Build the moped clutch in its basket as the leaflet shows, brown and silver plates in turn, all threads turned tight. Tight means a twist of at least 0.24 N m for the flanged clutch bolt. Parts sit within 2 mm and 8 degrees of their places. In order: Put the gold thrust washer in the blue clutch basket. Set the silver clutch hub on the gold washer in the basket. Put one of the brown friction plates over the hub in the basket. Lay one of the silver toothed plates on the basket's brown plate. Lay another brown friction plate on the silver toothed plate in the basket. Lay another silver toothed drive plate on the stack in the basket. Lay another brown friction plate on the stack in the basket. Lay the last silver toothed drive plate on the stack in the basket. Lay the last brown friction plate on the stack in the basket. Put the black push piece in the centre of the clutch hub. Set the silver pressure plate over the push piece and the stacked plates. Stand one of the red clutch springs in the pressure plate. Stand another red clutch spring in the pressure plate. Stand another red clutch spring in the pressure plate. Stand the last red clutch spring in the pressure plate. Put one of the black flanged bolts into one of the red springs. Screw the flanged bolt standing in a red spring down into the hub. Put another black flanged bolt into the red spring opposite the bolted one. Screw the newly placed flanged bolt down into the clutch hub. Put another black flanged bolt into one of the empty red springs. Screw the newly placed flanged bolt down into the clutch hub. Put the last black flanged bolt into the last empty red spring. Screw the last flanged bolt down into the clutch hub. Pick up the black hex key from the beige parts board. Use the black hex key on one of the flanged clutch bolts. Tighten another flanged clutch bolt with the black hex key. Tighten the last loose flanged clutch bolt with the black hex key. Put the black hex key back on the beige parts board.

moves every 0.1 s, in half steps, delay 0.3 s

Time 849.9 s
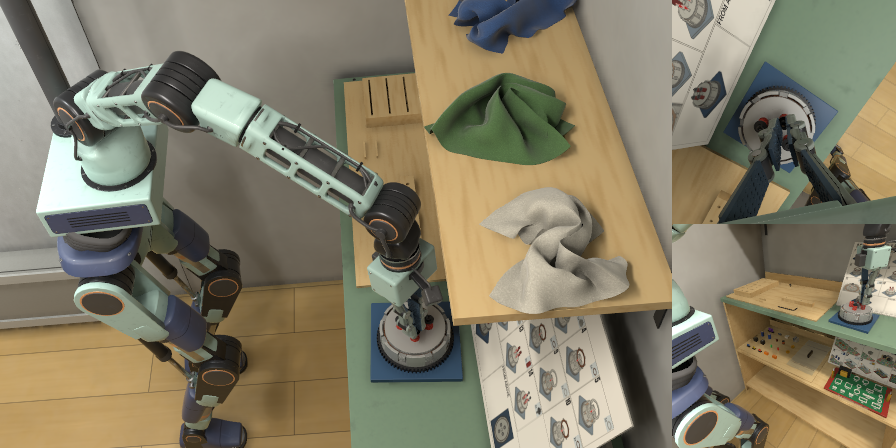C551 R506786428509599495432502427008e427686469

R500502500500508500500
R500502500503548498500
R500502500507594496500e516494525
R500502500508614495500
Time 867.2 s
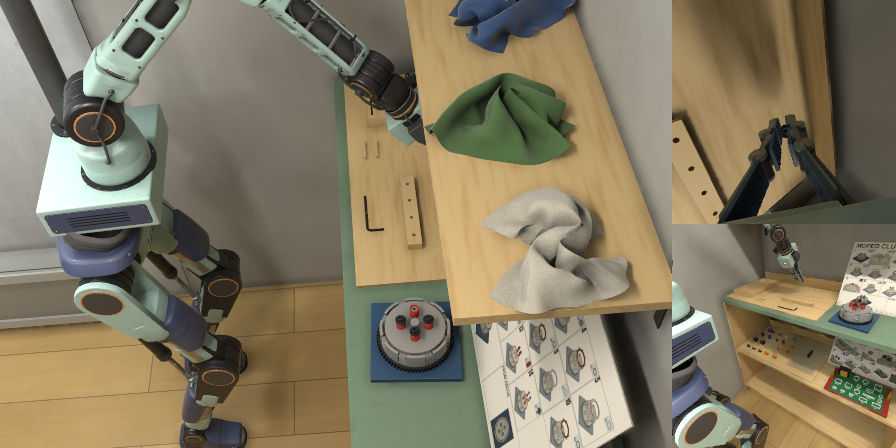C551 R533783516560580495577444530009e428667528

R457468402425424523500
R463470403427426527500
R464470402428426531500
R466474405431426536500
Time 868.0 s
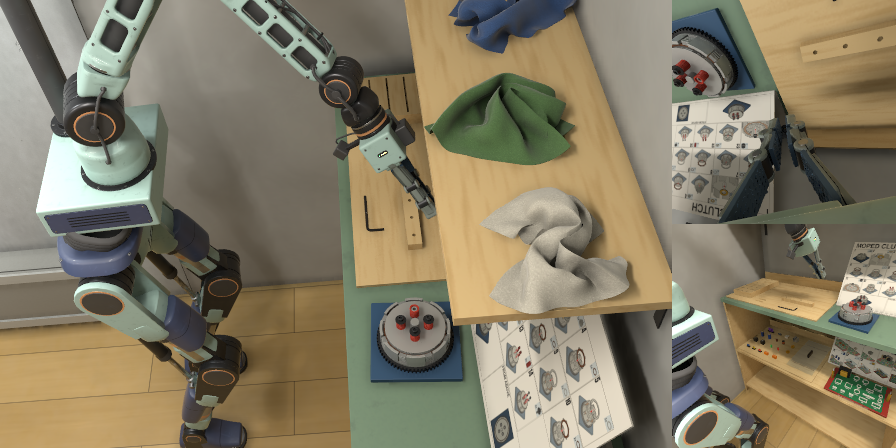C551 R515770475546583469487541590009e418659524

R483498414446430557500
R487510419451430561500
R488522425454432562500
R492538434458436562500
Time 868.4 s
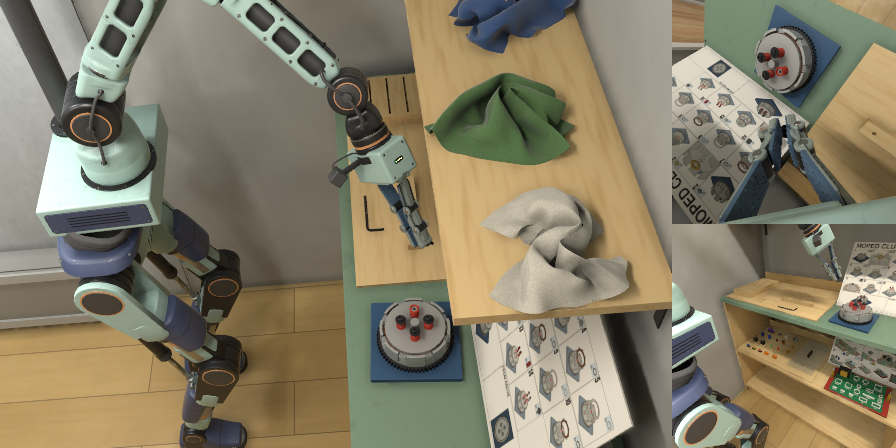C551 R510768457533583455428553545009e421660518

R495550447463442561500e553548495
R498552466473456548500e547546503
R501546487485472528500
R498526497491486513500
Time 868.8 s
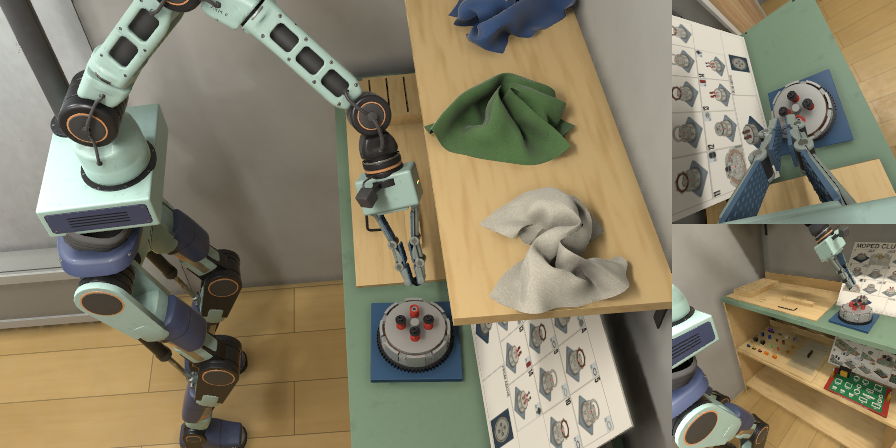C551 R507776442517580442402515491009e430669513

hold
hold
hold
R501502502
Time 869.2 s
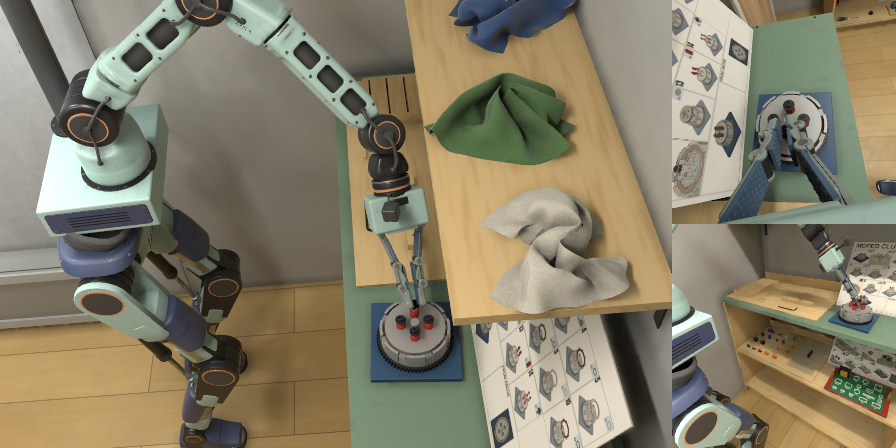C551 R507782440515577438403500477009e435674514

R500502504
R500506504
R501508502
R500508500
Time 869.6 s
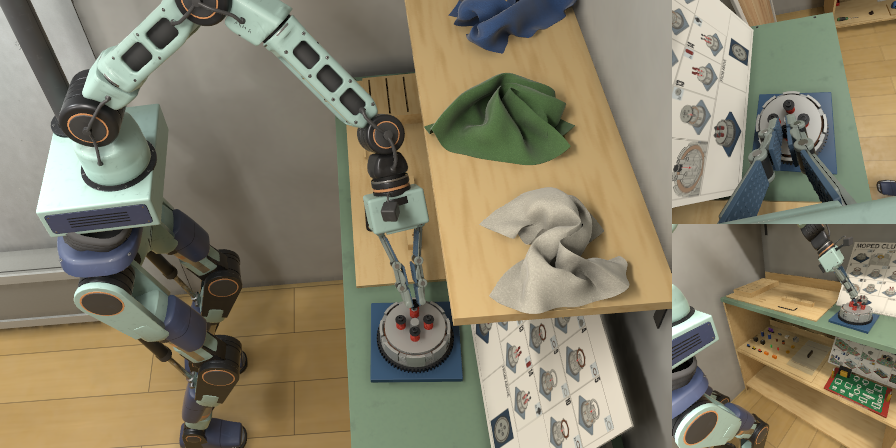C551 R507782441515578439403500477009e435674514

R500508500
R500508500
R500510500501500502500
hold
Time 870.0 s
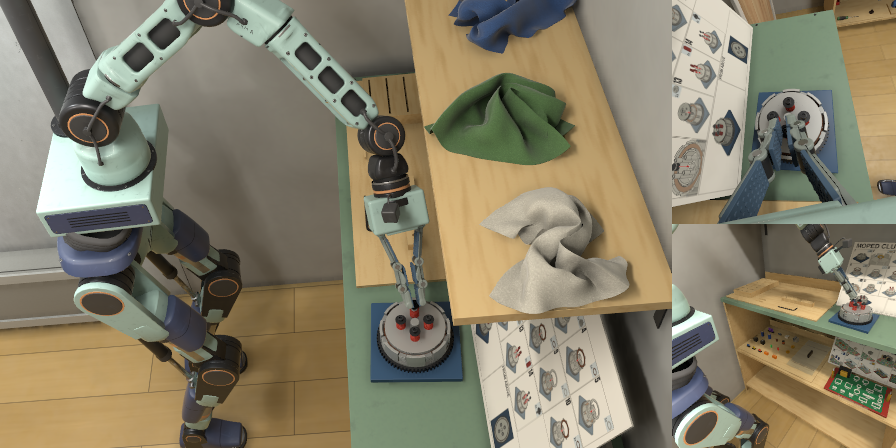C551 R507783441515577439403501477009e435674514

hold
R500504500
R500498500
R500496500
hold
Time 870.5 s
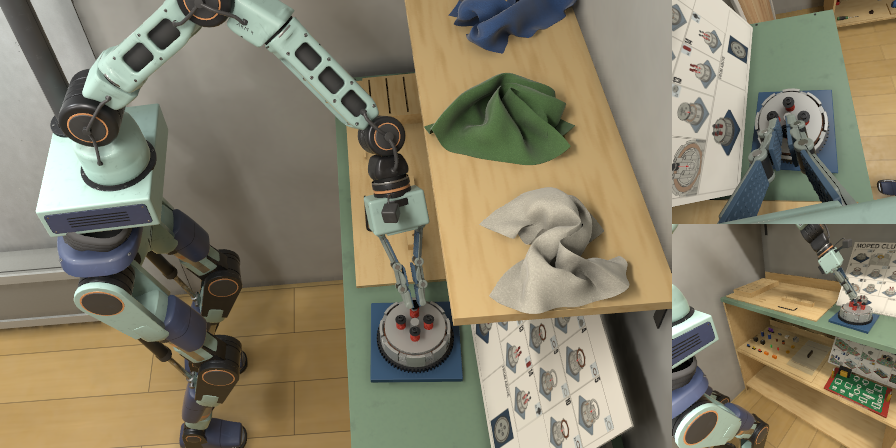C551 R507783441515578439403500477009e436674514

R500502500
R500506500
R500508500
R500510500
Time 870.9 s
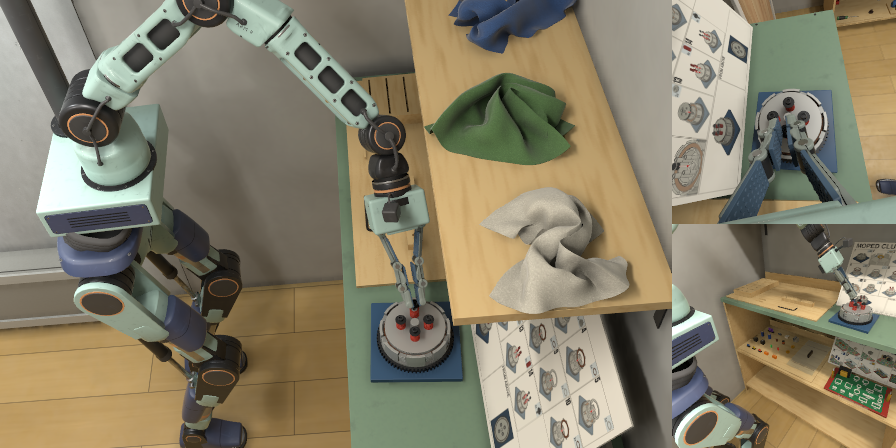C551 R507783441514578439403500477009e435674514

hold
hold
R500504500
R500498500
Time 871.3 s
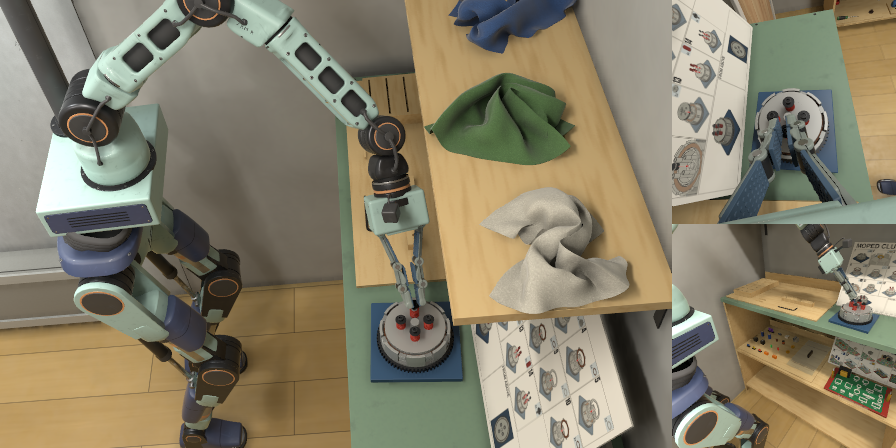C551 R507783441515578439403500477009e436674514

R502496499
R501498497
R499502498
R499506498
R500506500
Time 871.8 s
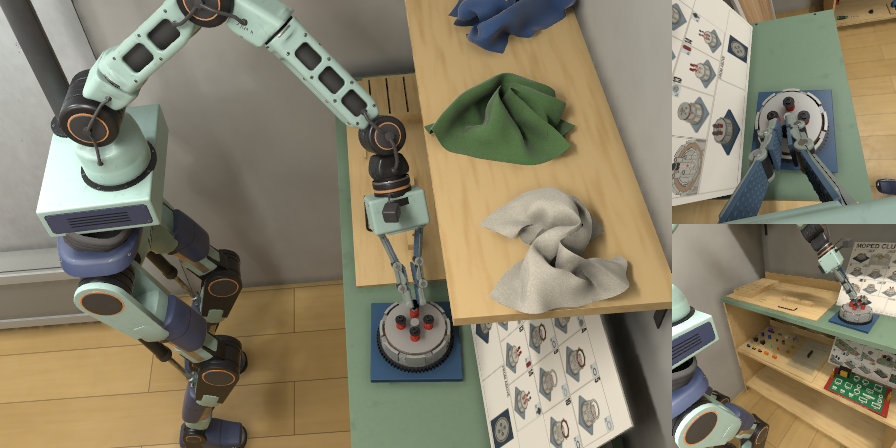C551 R508783441514578439403500477009e435674513

R500508500
hold
hold
hold
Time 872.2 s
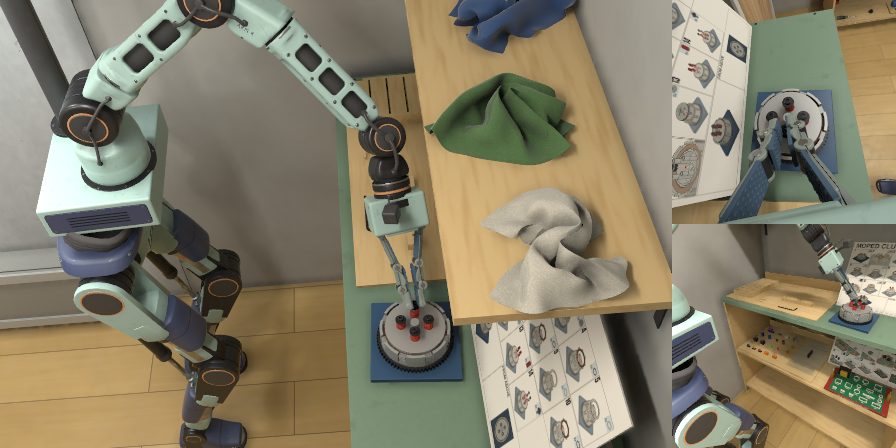C551 R507784441514578439403500477009e436675514

R502500499500500500510
R502500499500500500506
R500500500
hold
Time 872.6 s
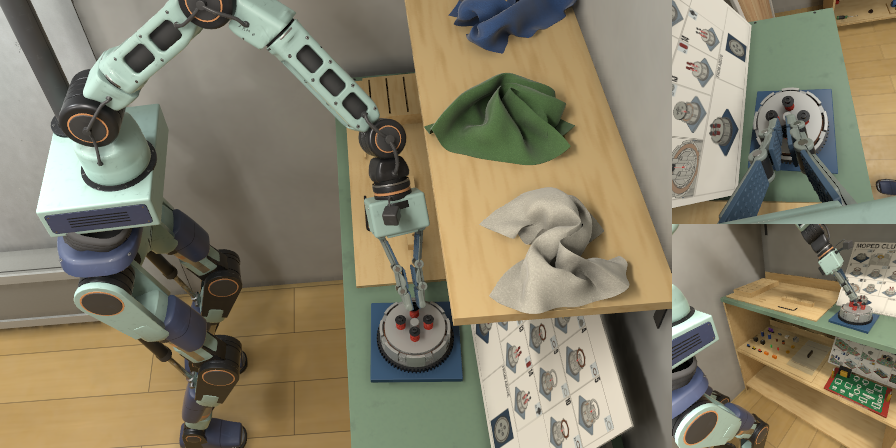C551 R507785441514578439403500477009e436675514

hold
hold
R500492500507492503500
R500482500516482507500
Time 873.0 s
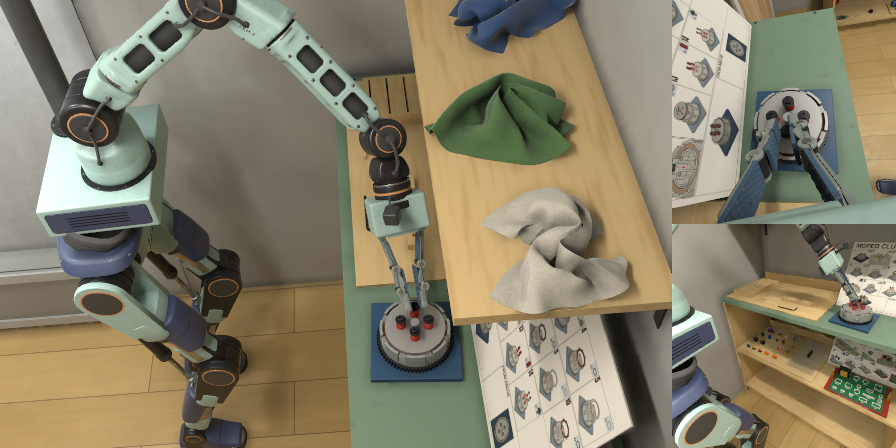C551 R507785440514578439403500477015e436675514

R498482497524470508500
R499488498531460509500
R502494499532456510500
R503494498535454514500
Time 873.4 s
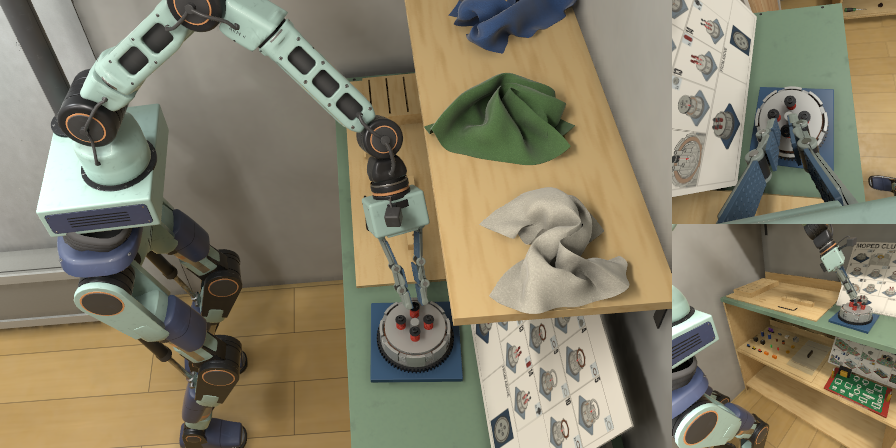C551 R507782440518584449406499465015e431670504

R504500500536452520500
R502504499536452527500
R499508498532458525500
R499510498526466519500
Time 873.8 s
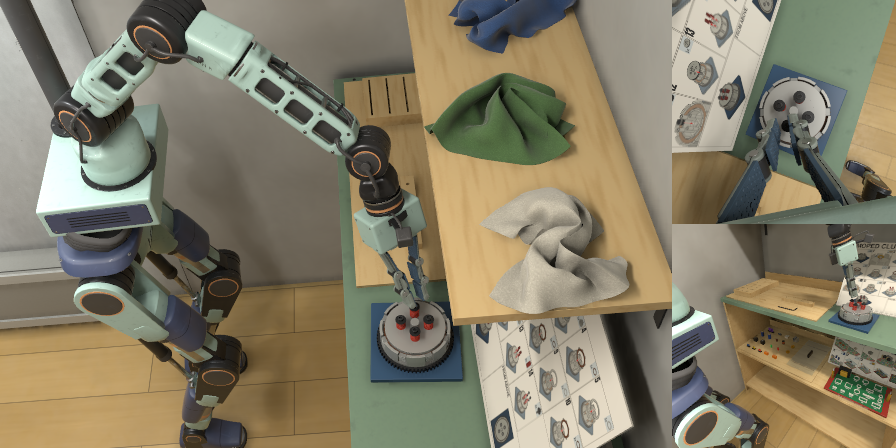C551 R508781440520595478423502436015e422671482

R497506499515482509500
R498504501507494503500
hold
hold
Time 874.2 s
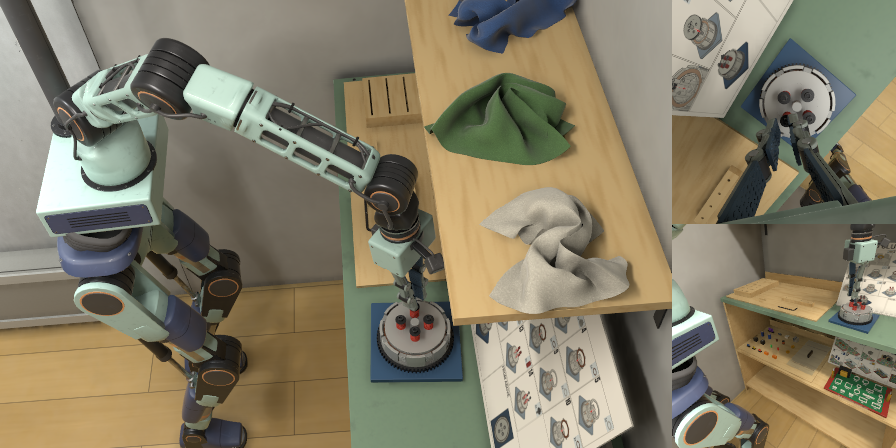C551 R507783440509600500440505420015e424682469

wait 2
R499502498
R500506496498500501500
R500514496
R499516498500500500485
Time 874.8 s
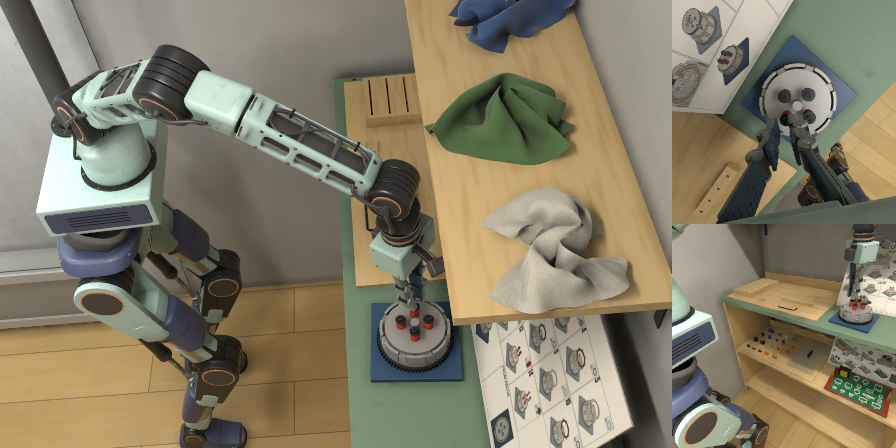C551 R507783440509600501440506420015e424683469

R498512501
R500504500
hold
hold
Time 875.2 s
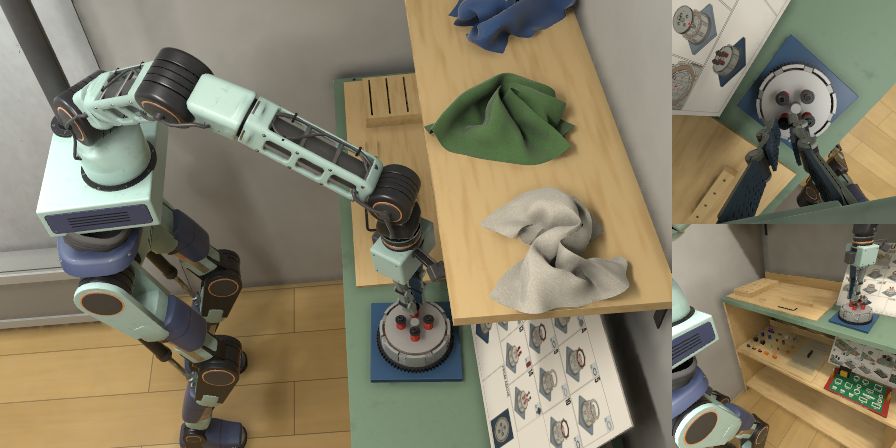C551 R507786439509600500440505420015e425684468

hold
hold
hold
hold
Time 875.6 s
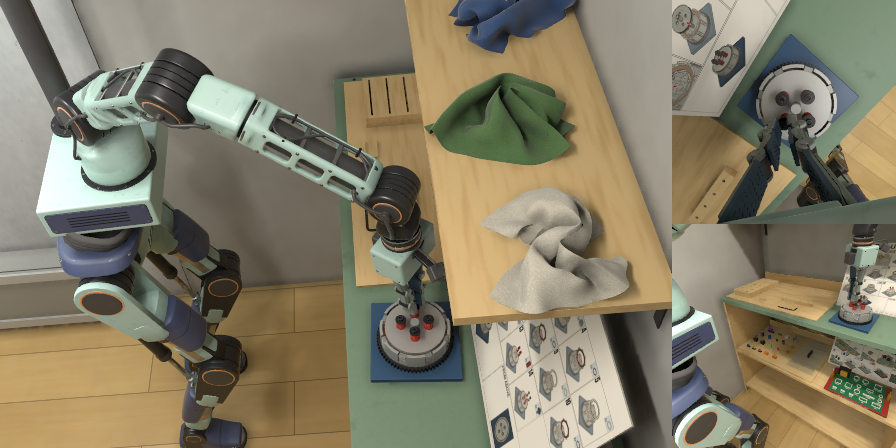C551 R507786439509600500440505420009e425684468

hold
R500500500500508500500
R500500500503546501500
R500500500507588500500
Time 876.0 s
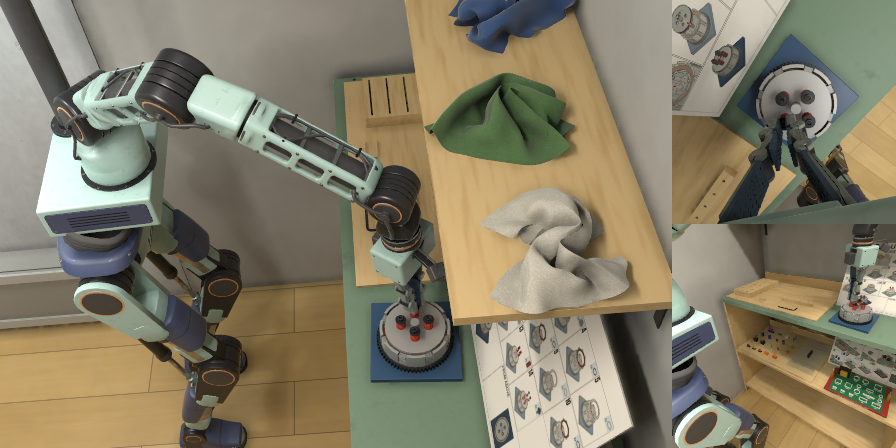C551 R507786439509600500440505420008e425684468

R500500500510610501500
R500500500510612501500
R500500500510612501500
R501502502510610501500
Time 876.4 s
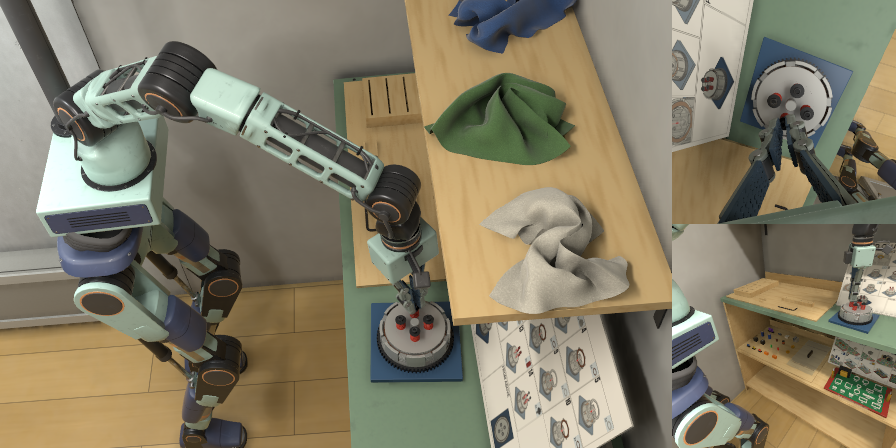C551 R507786439509600500407508464008e426683472

R501502502510612501500
R500500500510612501500
R500500500510612501500
R500500500510612501500
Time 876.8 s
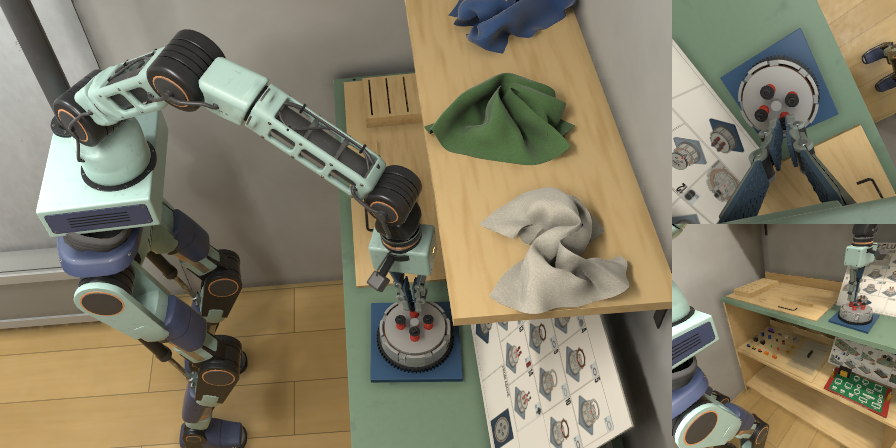C551 R507786439509600500411508546008e429682477

R498502501508612502500
R498500501508612502500
R498502501510614501500
R500502500510612501500
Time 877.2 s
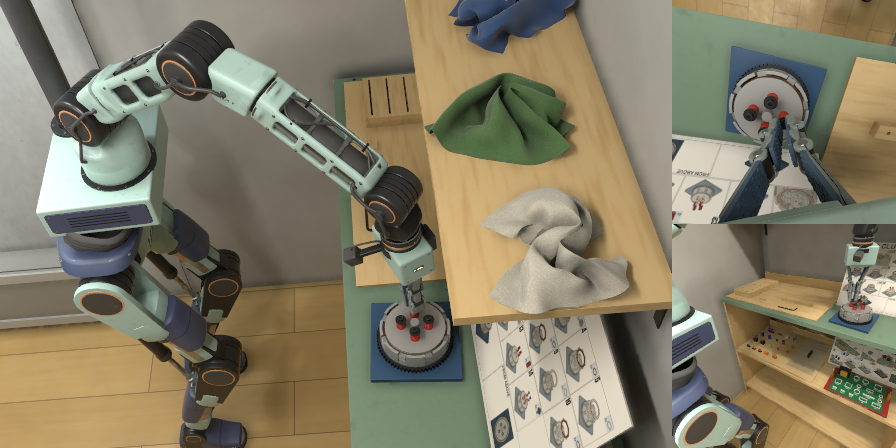C551 R507786439509600500475502597008e432682482

R500502500511612503500
R498502501511612503500
R498502501510612501500
R498502501510612501500
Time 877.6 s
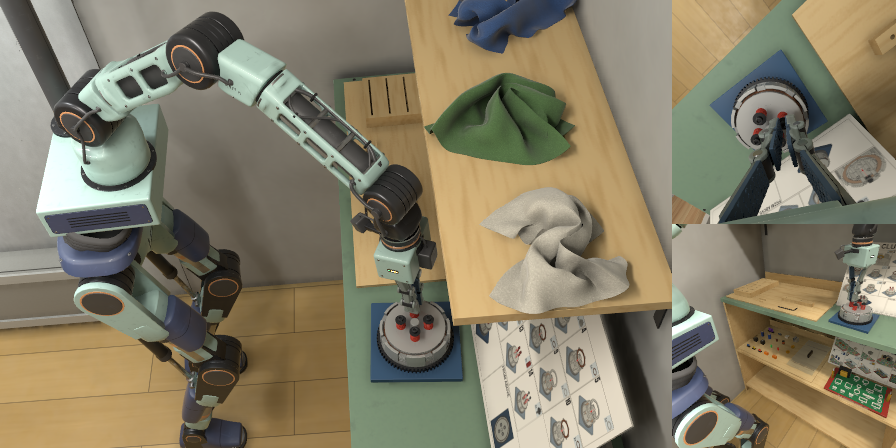C551 R507785439509600500556495583008e435682487

R500502500510612501500
R501502502510612501500
R501502502510612501500
R500502500510612501500
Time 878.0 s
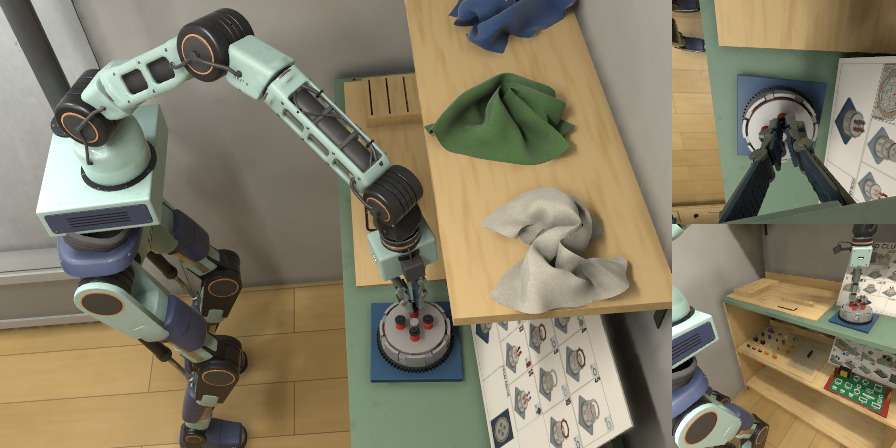C551 R507785439509600500599491512008e438684492

R500502500510612501500
R500502500510612501500e516514525
R500502500510612501500
R500502500508612502500
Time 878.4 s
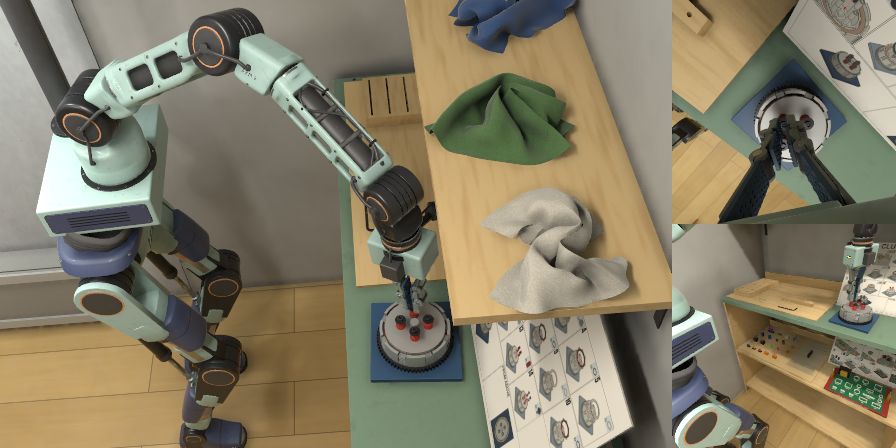C551 R507786439509600500575493434008e441686497

R500500500508612502500
R500500500510612501500
R500502500510614501500
R500500500510606501500
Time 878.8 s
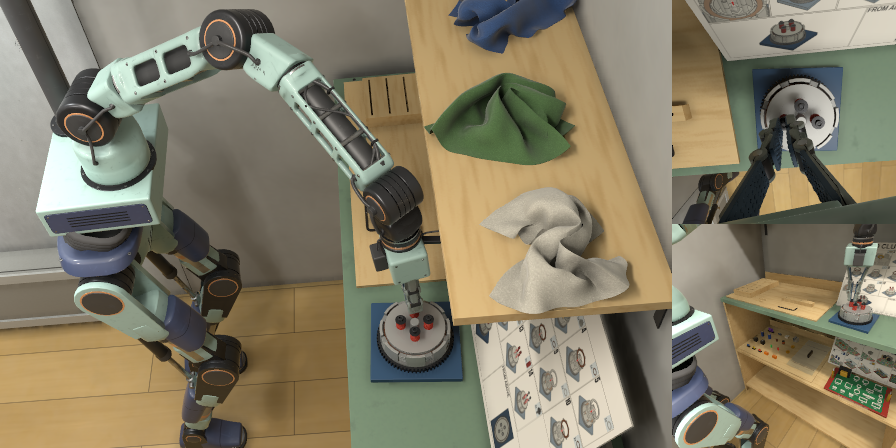C551 R507786439509600500501500400007e444689502

R501502502506564501500
R501502502503524501500
hold
hold
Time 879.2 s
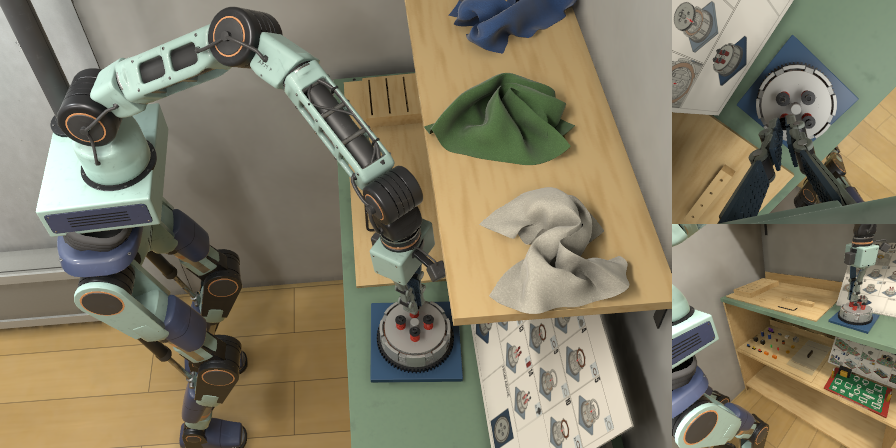C551 R507786439509600500436505423008e446692505

R500500500500498500510
R500500500500498500507
hold
hold
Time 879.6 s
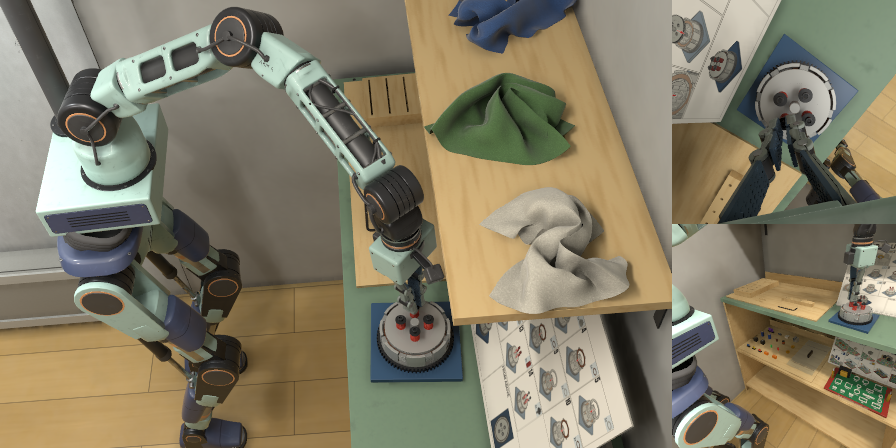C551 R507785440509600499435505425011e447692505

R500500500500492500500
R500498500497452499500
R500496500493406500500
R500496500490384499500e489486486
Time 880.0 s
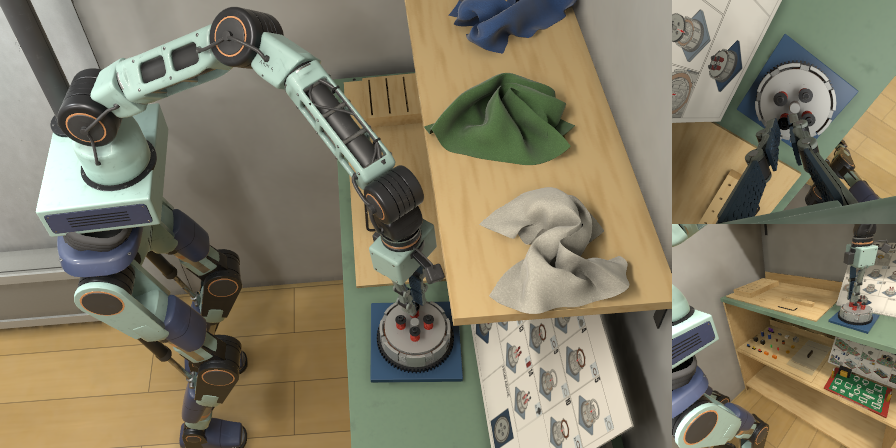C551 R507786440509600500437505423015e446692505

R500498500490380499500
R500500500490380499500
R500500500492380498500
R500500500492380498500
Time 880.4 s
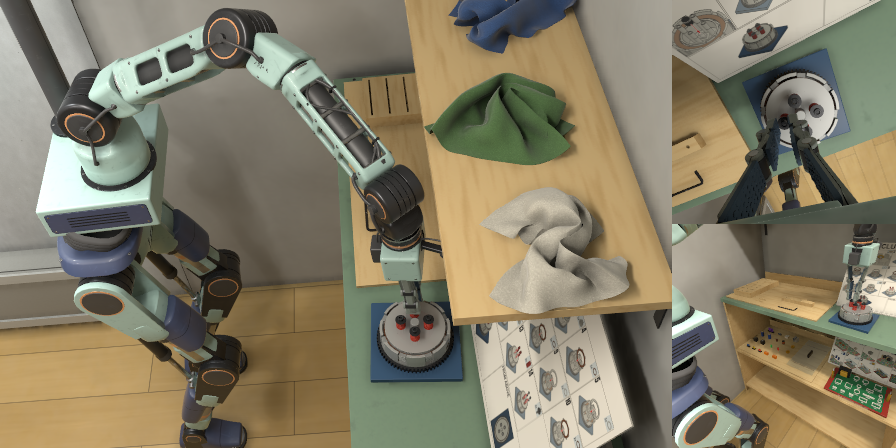C551 R507785440508600500509499400015e444689501

R500500500490382499500
R500500500490382499500
R500500500490382499500
R500500500490382499500
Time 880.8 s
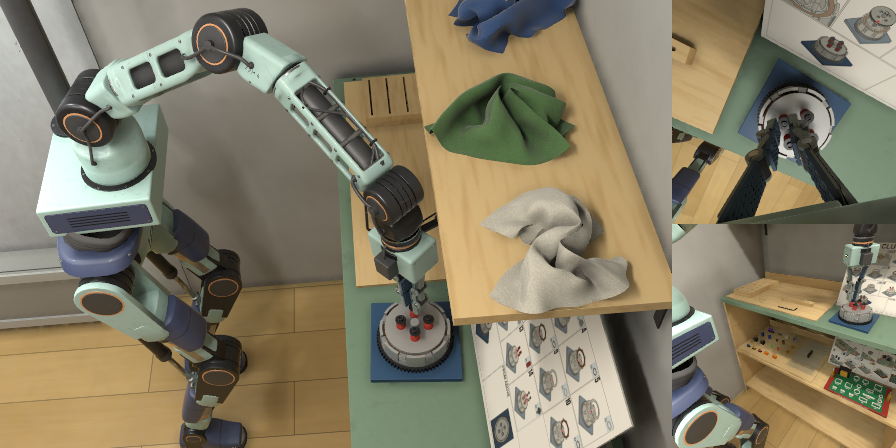C551 R507785439509600500584493446015e441685496

R500500500490382499500
R500500500492382498500
R500500500492380498500
R500500500490380499500
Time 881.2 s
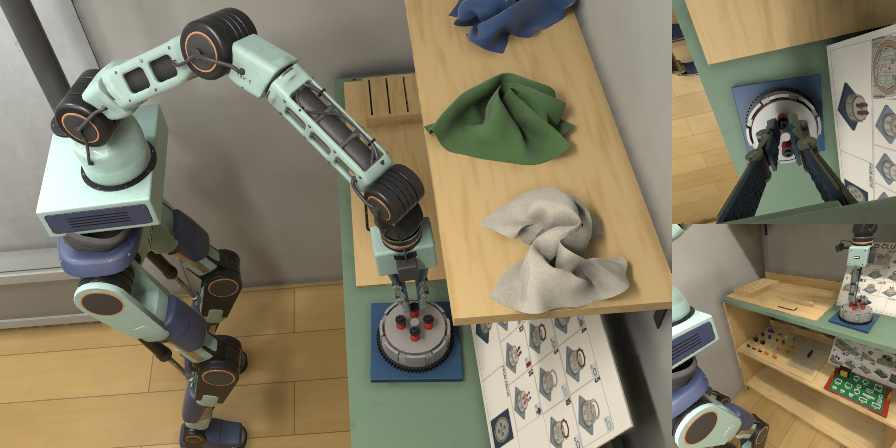C551 R507785439509600500595492531015e438683491

R500500500490380499500e489496483
R500500500490382499500
R500500500490382499500
R500500500490382499500
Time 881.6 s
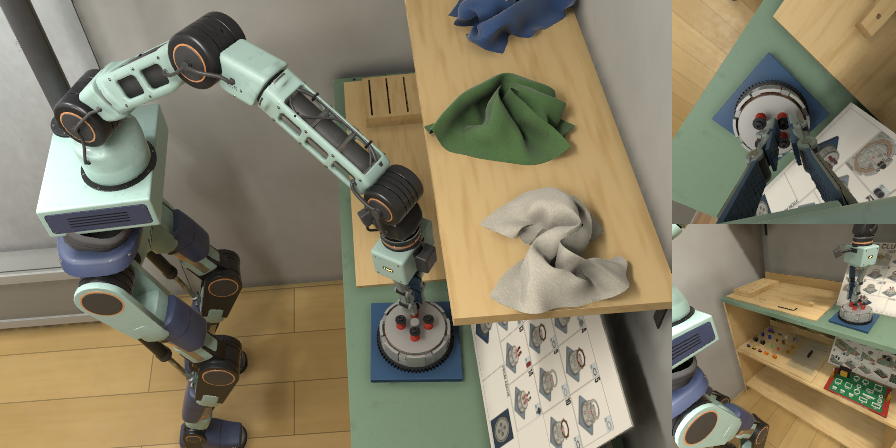C551 R507785439509600500534497594015e435682486

R500500500490382499500
R500500500490382499500
R499500498490382499500
R499500498490382499500
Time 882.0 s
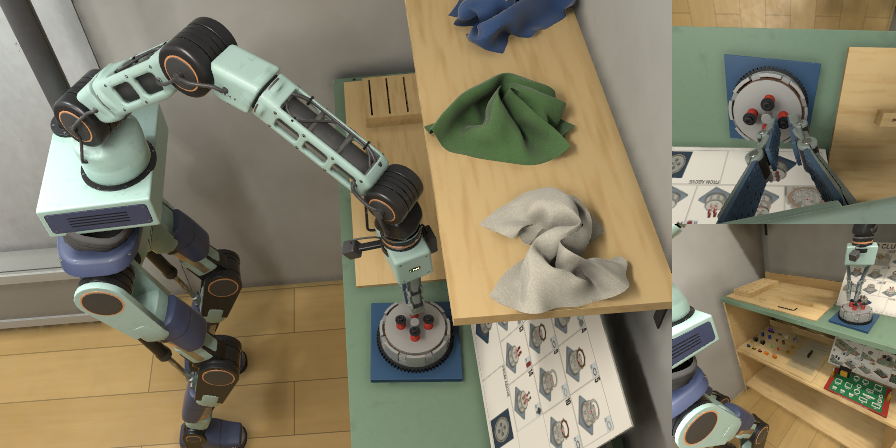C551 R507785439509600500448505586015e432681481

R500500500490380499500
R499502503492382498500
R500502500492382498500
R500500500490382499500
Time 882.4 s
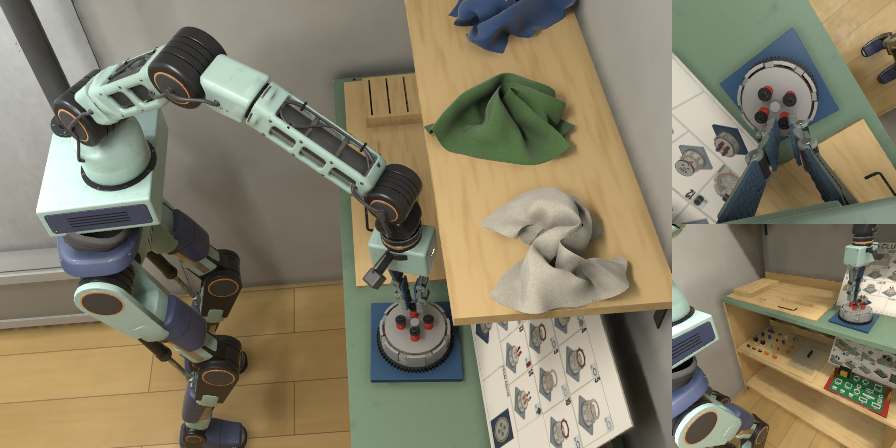C551 R507785439509600500401509513015e428682475

R500498500490390499500
R500500500494432499500
R500500500497474499500
R500500500500496500500
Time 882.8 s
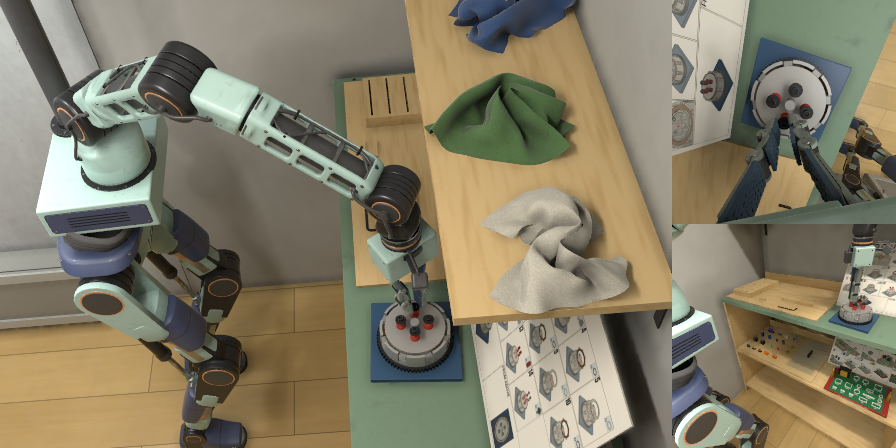C551 R507785439509600500427506432015e425683470

R500500500
hold
R500502500
R500504500500500500485
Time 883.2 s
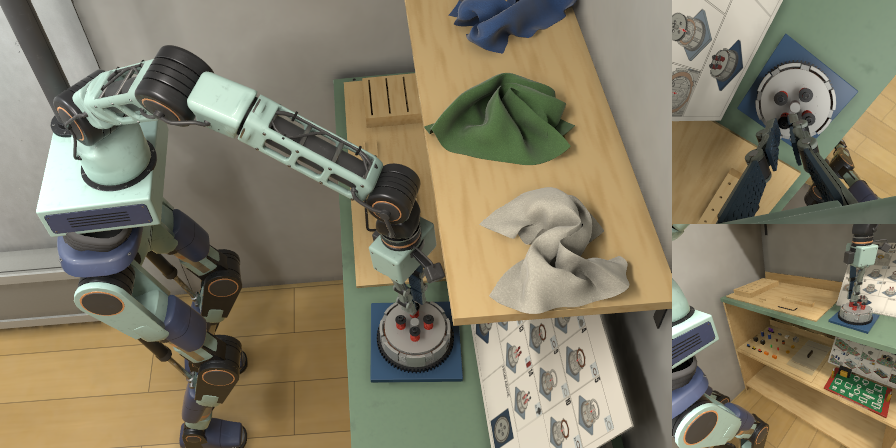C551 R507785439509600500435506424015e425683469

hold
hold
hold
hold
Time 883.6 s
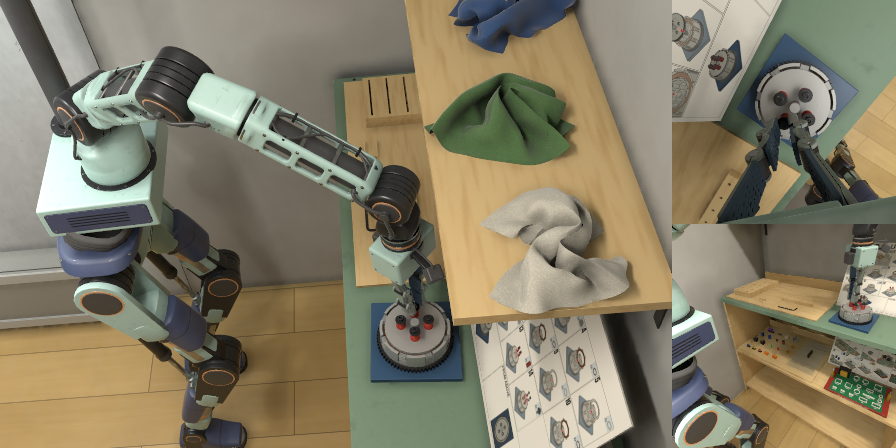C551 R507786439509600500435506424015e425684469

hold
hold
hold
R500500500503510501500
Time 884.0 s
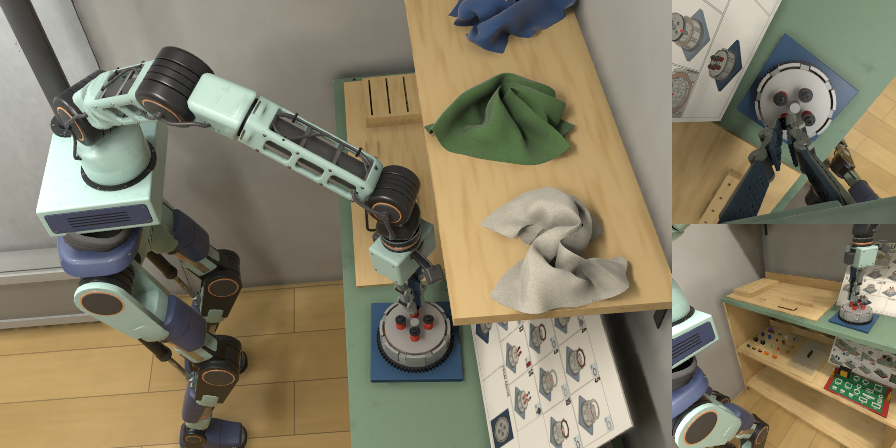C551 R507786439509600500435505424008e425684469

R500500500506550501500
R500502500508594502500
R498502501510614501500
R500502500510620501500
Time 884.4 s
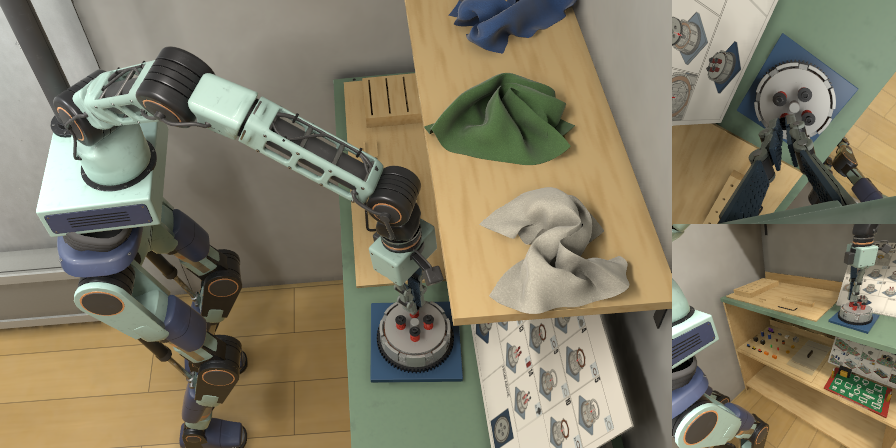C551 R507786439509600501423507436008e426684470

R500502500511618503500
R500502500511620503500
R500502500511618503500
R500502500508618502500
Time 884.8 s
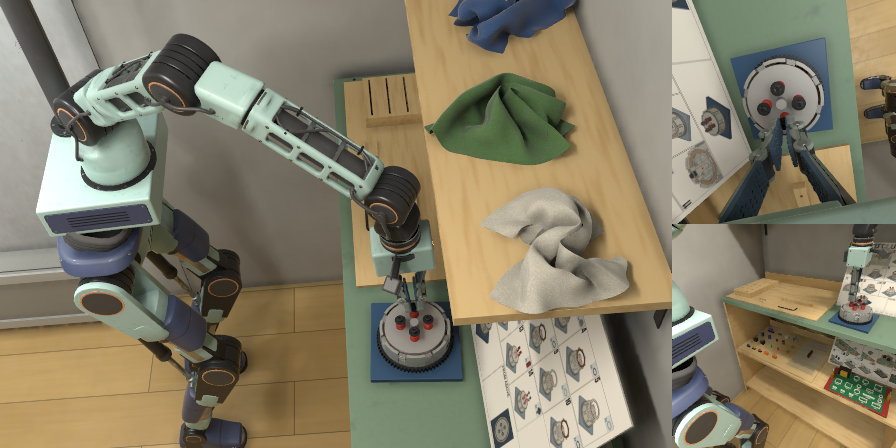C551 R507786439509600501402509518008e428682475

R500502500509620504500
R498502501511620503500
R498502501510618501500
R498502501510618501500
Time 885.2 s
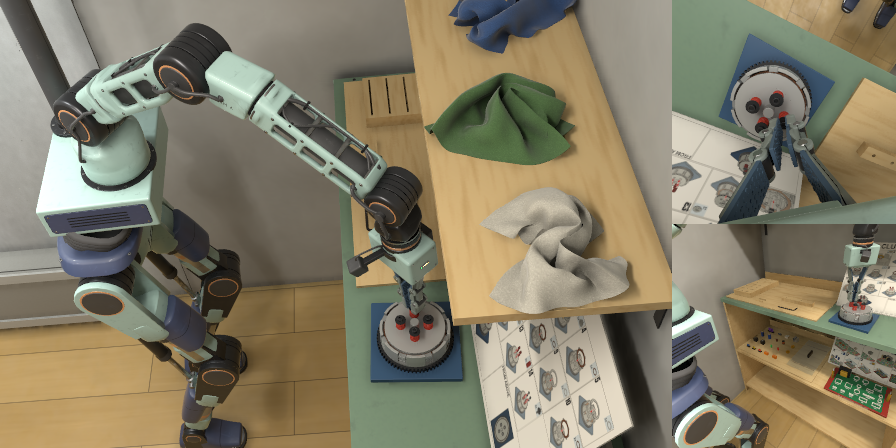C551 R507786439509600500453504588008e432682481

R498502501511620503500
R498502501512618504500
R498502501511618503500
R500502500511620503500
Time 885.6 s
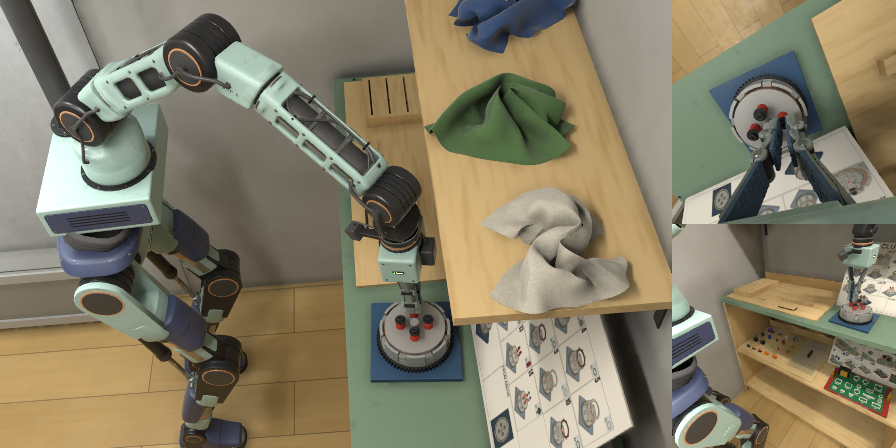C551 R507786439509600500540496592008e434682486

R501502502511618503500
R501502502511618503500e518512529
R499502503510620501500
R499502503510620501500
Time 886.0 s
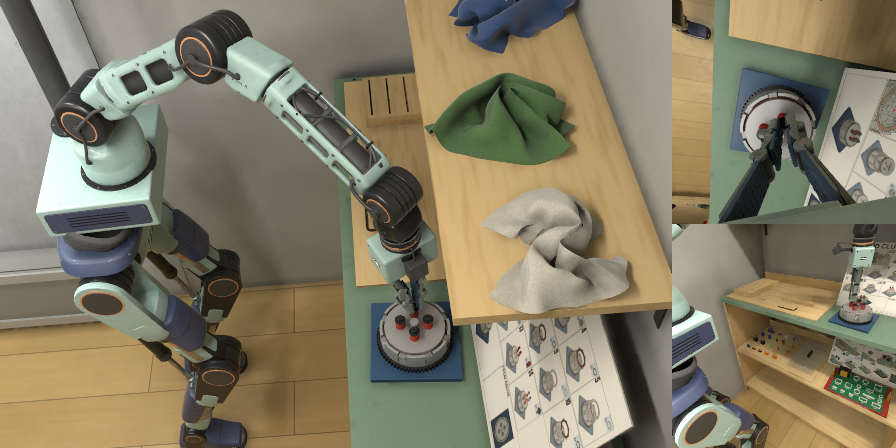C551 R507786439509600500596492527008e438684491

R500502500511620503500
R501502502511618503500
R501502502510618501500
R500502500510618501500
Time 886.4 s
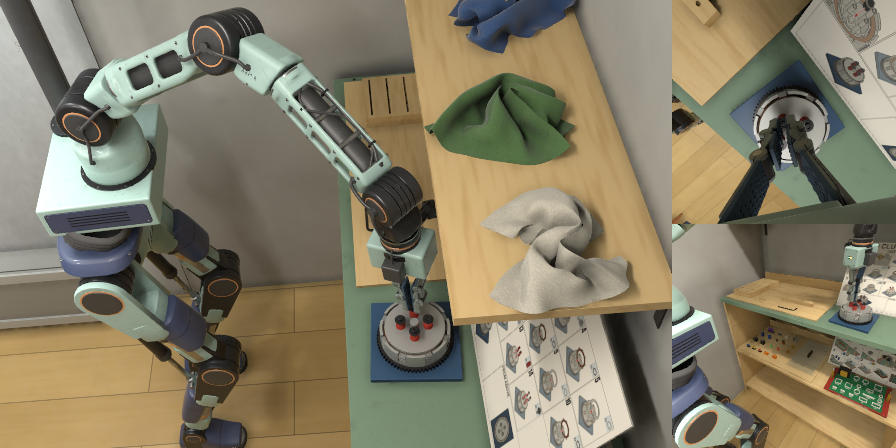C551 R507786439509600501580493441008e441686497

R500502500511620503500
R500500500509618504500
R500500500509620504500
R500502500510610501500
